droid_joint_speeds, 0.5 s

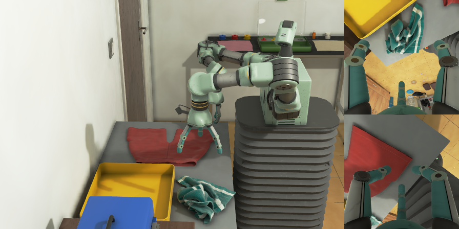R joints 95 34 -94 142 -127 106 75, 329 -122 891, 8 0 -100, -100 3 -8, 53, tips 0 -35 147, 30 17 147, -30 17 147. L joints -8 133 5 108 -76 87 -98, 376 425 1061, 0 0 -100, 0 -100 0, 142, tips 0 82 147, 71 -41 147, -71 -41 147. Torso joints 295. Base. Camera 342 1838 1891, 8 -89 -45, -100 -8 -2

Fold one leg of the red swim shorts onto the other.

[0.00, 0.00, -0.01, 0.01, 0.00, 0.00, -0.02, 0.63, 0.000, 0.000, 0.000, 0.000, 0.000, 0.000, 0.000, 0.000, 0.000, 0.00, 0.00, 0.00, 0.00, 0.00, 0.00, 0.00, 0.00, 0.000, 0.000, 0.000, 0.000, 0.000, 0.000, 0.000, 0.000, 0.000, 0.000, 0.000, 0.000, 0.000]
